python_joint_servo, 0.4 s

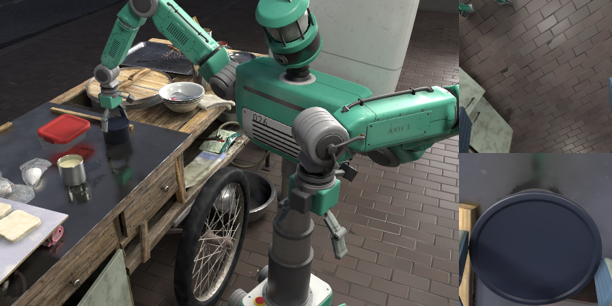R joints 160 40 -58 105 -4 -31 7, 218 -725 66, 0 -1 -100, 94 34 0, 109. L joints 153 42 37 95 -48 -86 31, 478 363 336, 0 0 -100, 0 100 0, 116. Torso joints 366. Base. Camera 1034 711 920, -60 -60 -53, -70 71 -1
right.servo_j([2.794, 0.697, -1.009, 1.834, -0.067, -0.535, 0.129])
right.gripper.move(0.109)
left.servo_j([2.666, 0.726, 0.645, 1.661, -0.846, -1.498, 0.534])
left.gripper.move(0.116)
torso.move(0.366)
base.move(0.000, 0.000, 0.000)

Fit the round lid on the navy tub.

right.servo_j([2.789, 0.702, -1.006, 1.830, -0.066, -0.535, 0.128])
right.gripper.move(0.116)
left.servo_j([2.666, 0.724, 0.646, 1.660, -0.845, -1.499, 0.534])
